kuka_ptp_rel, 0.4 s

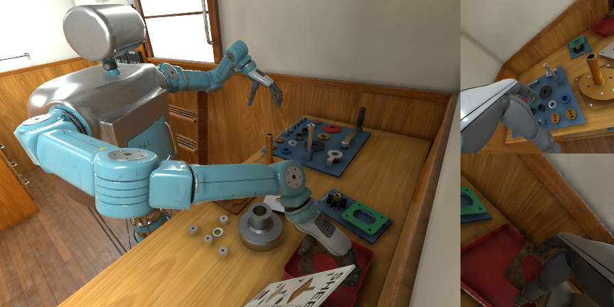R joints 101 22 -111 64 -117 61 -103, 687 -209 902, -1 -3 -100, 93 -38 0, 87, tips 15 -6 125, 24 96 126, 6 96 126. L joints 36 67 -2 130 64 -95 37, 441 356 1041, 0 0 -100, -100 0 0, 96, tips 15 12 123, 21 -106 124, 4 -106 125. Torso joints 277. Base. Camera 630 -548 1397, -31 78 -54, 95 31 -9

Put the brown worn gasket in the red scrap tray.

R: PTP_REL {A1 -0.43, A2 -0.27, A3 -0.02, A4 -0.86, A5 0.00, A6 -0.47, A7 -0.32}
R: GRIP(72.0)
L: PTP_REL {A1 0.09, A2 -0.04, A3 -0.10, A4 -0.04, A5 -0.03, A6 -0.02, A7 -0.01}
